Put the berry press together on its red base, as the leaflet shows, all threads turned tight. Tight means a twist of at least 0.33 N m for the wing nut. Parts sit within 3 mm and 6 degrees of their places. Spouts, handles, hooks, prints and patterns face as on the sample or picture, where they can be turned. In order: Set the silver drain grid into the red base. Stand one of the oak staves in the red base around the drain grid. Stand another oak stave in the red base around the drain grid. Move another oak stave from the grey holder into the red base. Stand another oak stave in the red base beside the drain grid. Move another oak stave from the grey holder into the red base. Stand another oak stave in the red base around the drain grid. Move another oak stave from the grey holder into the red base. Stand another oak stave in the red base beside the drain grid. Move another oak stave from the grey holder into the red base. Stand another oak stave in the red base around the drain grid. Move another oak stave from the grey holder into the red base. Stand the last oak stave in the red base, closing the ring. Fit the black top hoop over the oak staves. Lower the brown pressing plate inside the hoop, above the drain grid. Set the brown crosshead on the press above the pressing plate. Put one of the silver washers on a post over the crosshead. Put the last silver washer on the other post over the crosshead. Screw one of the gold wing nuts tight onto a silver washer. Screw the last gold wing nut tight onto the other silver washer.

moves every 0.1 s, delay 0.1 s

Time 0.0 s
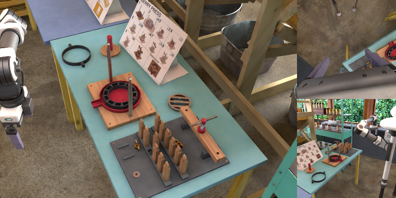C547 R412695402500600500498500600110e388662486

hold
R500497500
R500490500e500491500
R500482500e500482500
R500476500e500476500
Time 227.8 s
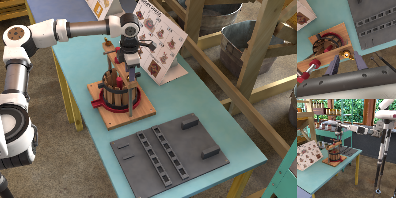C547 R487719491500600500529500404045e399666471

R500469500
R500464500
R501456500
R500457500
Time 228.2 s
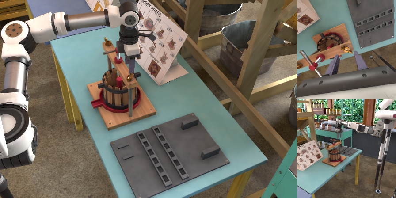C547 R488706491500600500529500404045e401659469

R500466500
R500480500
R500492500
R500498500
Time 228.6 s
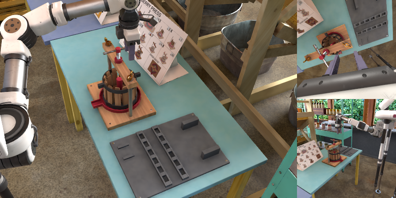C547 R488693490500600500529500404045e402655467

hold
hold
hold
hold
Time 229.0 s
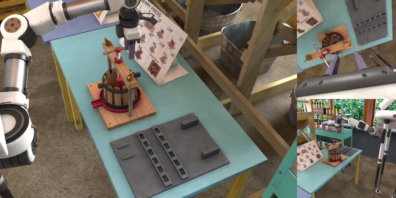C547 R488693490500600500529500404045e402655467

hold
hold
hold
hold
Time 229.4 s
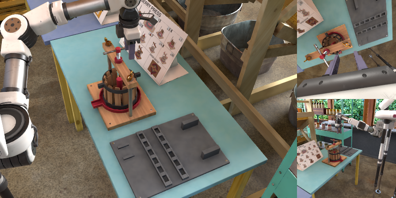C547 R488693490500600500529500404045e402655467

done
